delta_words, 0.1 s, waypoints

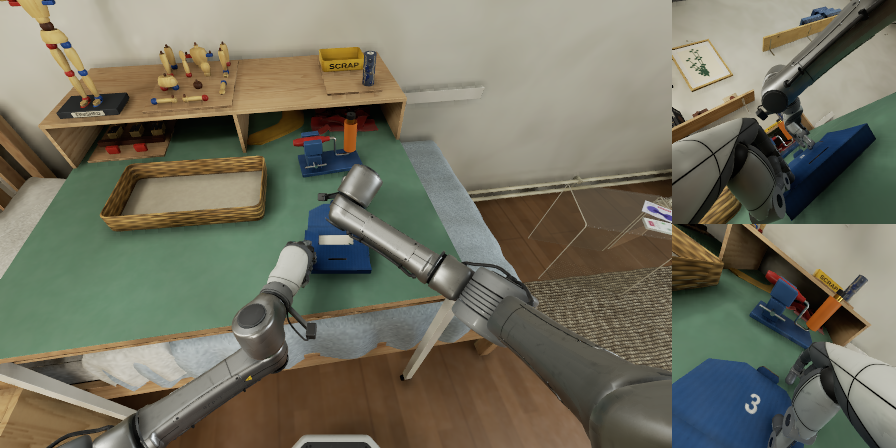R 38 634 619, 0 100 8, 0 -8 100, 29, tips 15 20 122, 17 82 123, 7 47 80, -11 43 71. L -56 600 414, 20 74 64, -22 67 -71, 0, tips 22 -47 87, 20 -45 132, 6 -47 80, -11 -43 72. Base. Head 0 49. Camera 642, 0 75 66, 100 0 0

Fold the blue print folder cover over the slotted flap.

R down 4 away 2 tipaway 4 open 1t499500500i500500500m500500500r500500500 L right 1 down 6 away 2 tipaway 0t500499500i501503498m500500500r500500500 B500500500 E499498
